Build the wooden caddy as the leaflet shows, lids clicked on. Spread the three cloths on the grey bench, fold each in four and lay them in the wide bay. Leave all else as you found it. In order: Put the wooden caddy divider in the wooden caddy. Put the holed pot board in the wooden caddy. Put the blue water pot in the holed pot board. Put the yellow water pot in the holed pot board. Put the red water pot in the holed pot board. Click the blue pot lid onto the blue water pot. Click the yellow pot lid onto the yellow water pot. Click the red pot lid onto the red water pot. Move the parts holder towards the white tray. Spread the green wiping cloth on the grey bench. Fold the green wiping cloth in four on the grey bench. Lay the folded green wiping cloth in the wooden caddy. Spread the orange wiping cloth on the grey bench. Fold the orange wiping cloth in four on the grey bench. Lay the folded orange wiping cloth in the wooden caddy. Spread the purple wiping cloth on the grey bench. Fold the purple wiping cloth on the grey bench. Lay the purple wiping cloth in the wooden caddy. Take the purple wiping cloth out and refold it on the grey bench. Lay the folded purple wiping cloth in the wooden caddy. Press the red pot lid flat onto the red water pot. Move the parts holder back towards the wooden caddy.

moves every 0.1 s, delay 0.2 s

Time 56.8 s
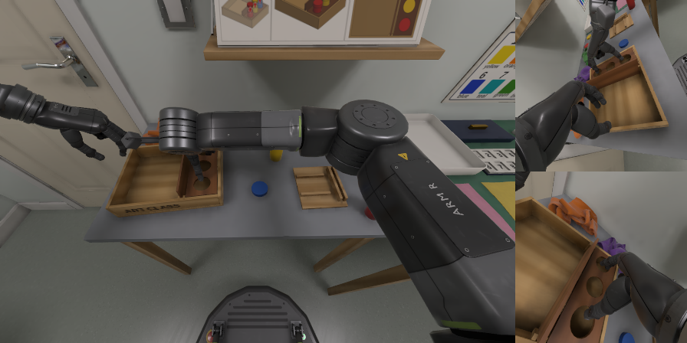C552 R458599340499600500489499599096t516490623i524603625m506603625r490540566l478539560e541549307 L405582332500600500409500459035t515478624i524429625m506428625r490460566l478461559e364551252 E500542

hold
hold
hold
R510496495t499509501i500495500m500495500
R519493490500501500500i500490500m500489500
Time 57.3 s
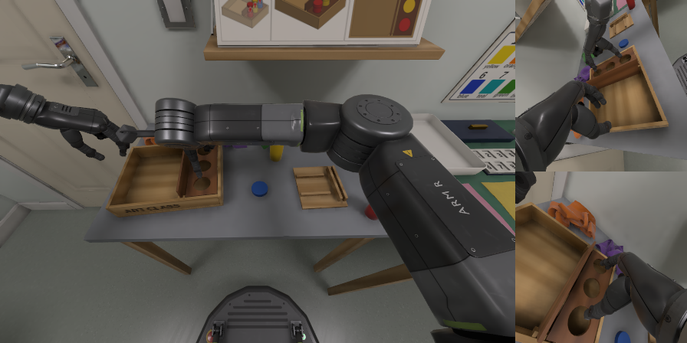C552 R458596340499600500489500599096t516490623i524603625m506603625r490540566l478539560e541547307 L405582332500600500409500459035t515478624i524429625m506428625r490460566l478461559e364551252 E500542

R530489486t500507501i500489500m500488500
R537488484500502500500t500505500i500496500m500495500
R540488485500502499500t500505500i500496500m500496500
R540489487500502499500t500504500
R540490489500502499500t500506500i500496500m500496499r500500499l501500499
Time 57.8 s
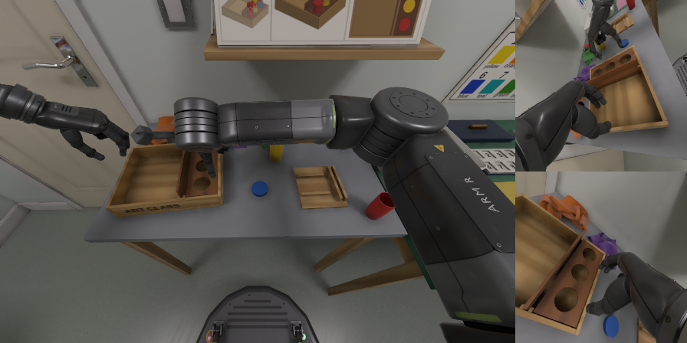C552 R470592334499600501491499600076t515501624i524592626m506592625r490540566l478539560e551545308 L405582332500600500409500459035t515478624i524429625m506428625r490460566l478461559e364551252 E500542

R541492491t500501500i500499500m500499500r499500500l501500500
R541495493499502499500r499500500e535502495
R541497495i500501500r500500501
R541499497499502500500r501500500
R543499500
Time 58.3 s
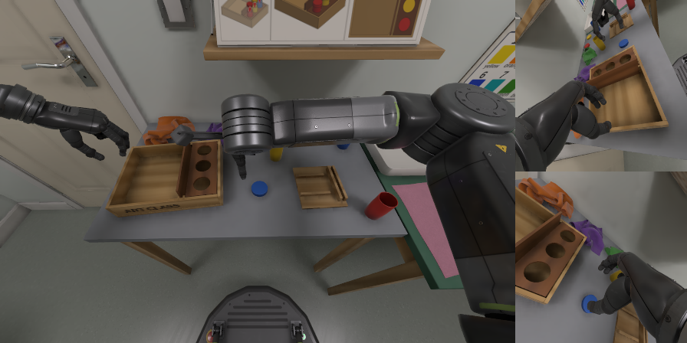C552 R491589329500600501494499600069t515505624i524589625m506589625r489540566l479539559e570543306 L405582332500600500409500459035t515478624i524429625m506428625r490460566l478461559e364551252 E500542

R545501502500501500500
R547502505500501499500
R547503508500502499500
R546503510
R544504512500501500500
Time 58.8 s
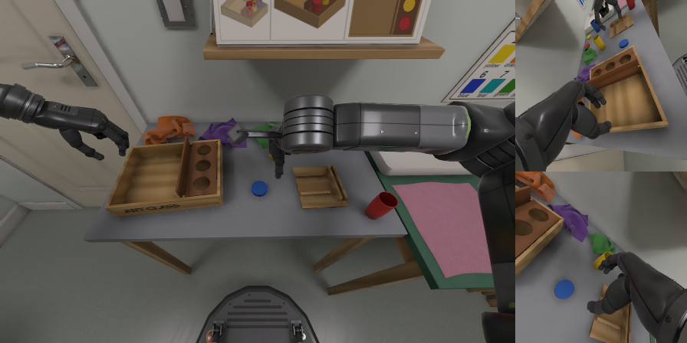C552 R511589330500600501496499600070t515504624i524589626m506589625r491540566l479539560e591545299 L405582332500600500409500459035t515478624i524429625m506428625r490460566l478461559e364551252 E500542

R543505514500501500500
R539505515500501500500
R536504517500502500500
R531504518
R526505520
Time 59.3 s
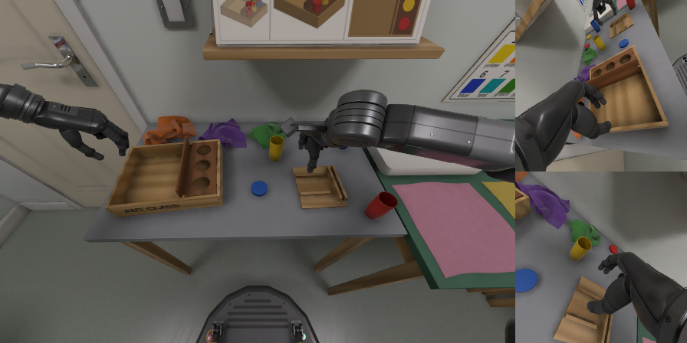C552 R535592338500600500499500600070t515504624i524589626m506589625r491540566l479539560e609548287 L405582332500600500409500459035t515478624i524429625m506428625r490460566l478461559e364551252 E500542

R523507526
R519508533
R517509538
R515508540
R517508540
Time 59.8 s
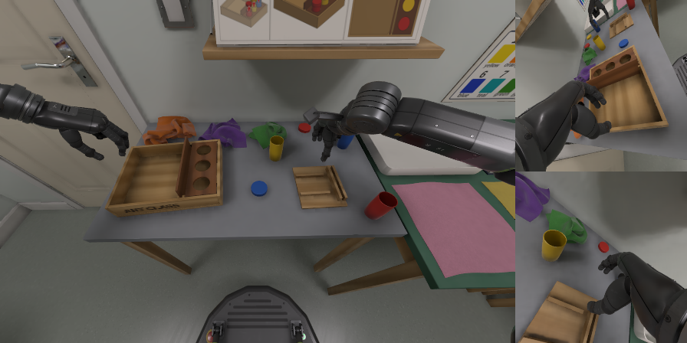C552 R547596352500600500500500600070t515504624i524589626m506589625r491540566l479539560e613550282 L405582332500600500409500459035t515478624i524429625m506428625r490460566l478461559e364551252 E500542

R519507536e492501507
R525505529
R529502522
R528502515
R522500509
